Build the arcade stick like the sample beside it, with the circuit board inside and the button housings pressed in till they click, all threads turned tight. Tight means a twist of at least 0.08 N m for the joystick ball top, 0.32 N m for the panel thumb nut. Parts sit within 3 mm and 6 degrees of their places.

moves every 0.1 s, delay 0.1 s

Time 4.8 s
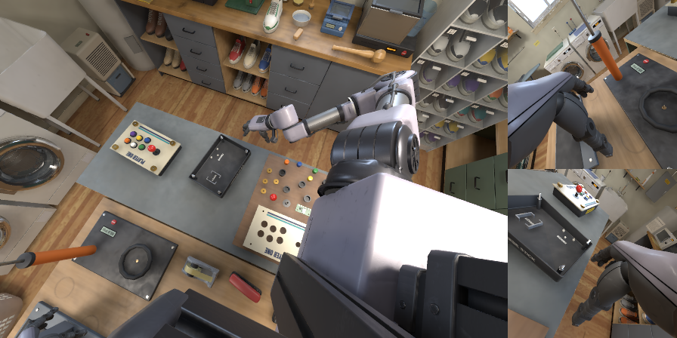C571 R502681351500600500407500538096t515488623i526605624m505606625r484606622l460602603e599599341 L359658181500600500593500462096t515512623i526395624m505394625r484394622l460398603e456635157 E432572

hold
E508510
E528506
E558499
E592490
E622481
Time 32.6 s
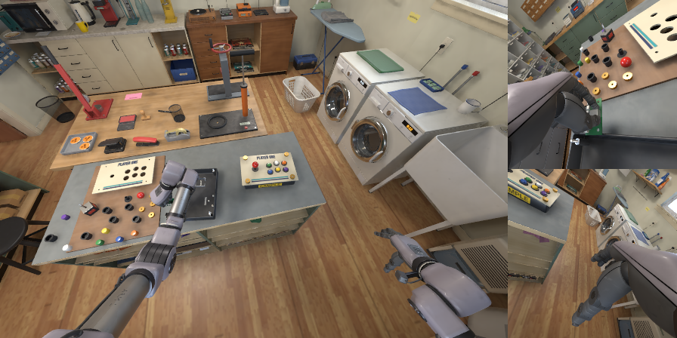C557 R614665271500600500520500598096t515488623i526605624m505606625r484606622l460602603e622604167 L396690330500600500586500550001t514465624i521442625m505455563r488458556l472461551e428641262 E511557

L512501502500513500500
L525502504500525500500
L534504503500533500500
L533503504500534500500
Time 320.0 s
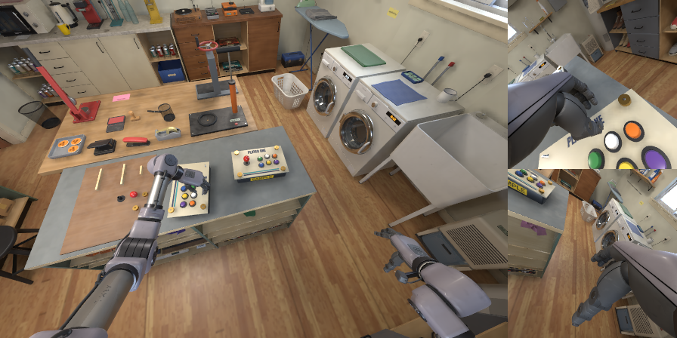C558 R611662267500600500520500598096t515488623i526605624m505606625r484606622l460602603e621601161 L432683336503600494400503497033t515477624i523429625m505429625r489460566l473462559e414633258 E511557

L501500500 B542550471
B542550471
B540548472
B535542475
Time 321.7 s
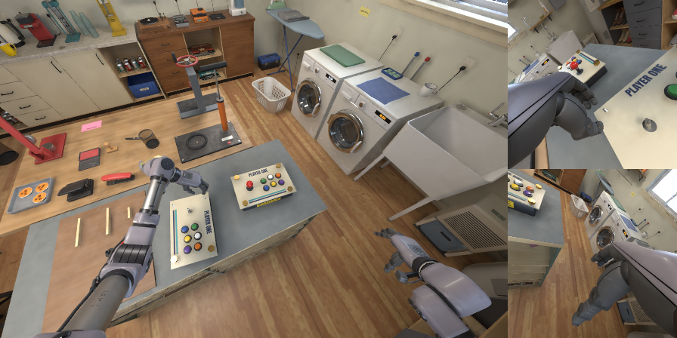C557 R614663266500600500519500598096t515488623i526605624m505606625r484606622l460602603e623603162 L431683331503600495401502484033t515477624i523429625m505429625r489460566l473462559e410636253 E511557

L470506474500467502500
L469506474500466502500
L469506474500466501500
L468506474500466501500
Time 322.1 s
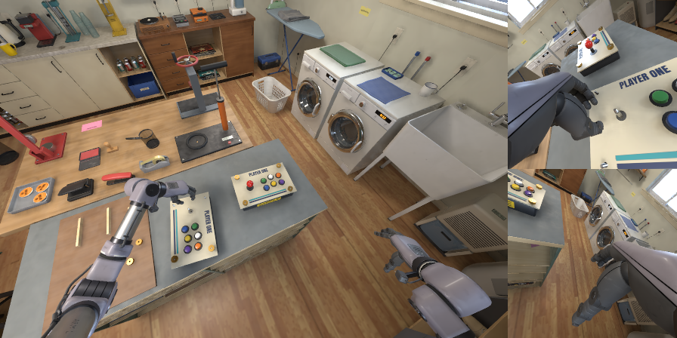C557 R614663267500600500519500598096t515488623i526605624m505606625r484606622l460602603e623603162 L417685320502600496422499437033t515477624i523429625m505429625r489460566l473462559e387634225 E511557

L468506474500466501500
L470506475500467501500
L469506474500466501500
L470506475500466501500
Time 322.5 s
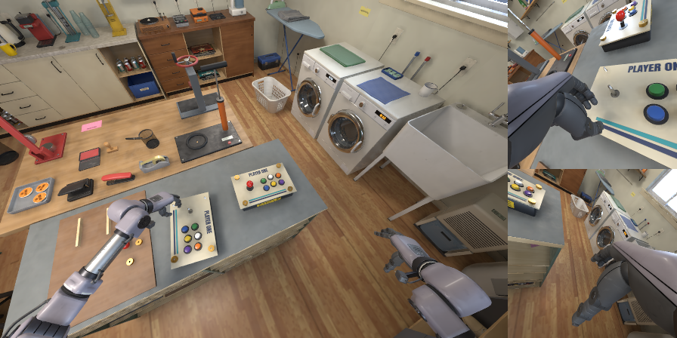C557 R614663267500600500519500598096t515488623i526605624m505606625r484606622l460602603e623603162 L405688310502600496456498410033t515477624i523429625m505429625r489460566l473462559e377627211 E511557

L469506475501466501500
L469506474501466501500
L468507474500466501500
L469507476500466501500
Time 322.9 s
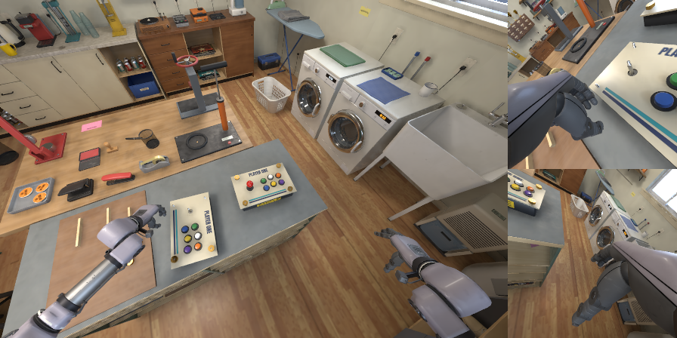C557 R614663266500600500519500598096t515488623i526605624m505606625r484606622l460602603e623603162 L392690299502600498504498400033t515477624i523429625m505429625r489460566l473462559e371619199 E511557

L468507475500465502500
L467506474500465502500
L468506474501465501500
L469506476501467501500
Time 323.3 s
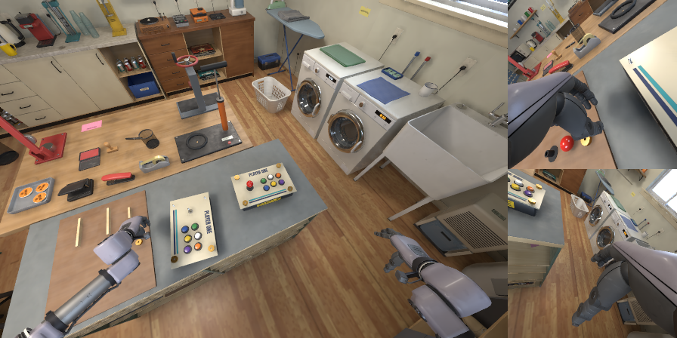C557 R614663266500600500519500598096t515488623i526605624m505606625r484606622l460602603e623603162 L379692288501600499550499414033t515477624i523429625m505429625r489460566l473462559e369615193 E511557

L476508481500473500500
L482510486500480500500
L490507493500489500500
hold
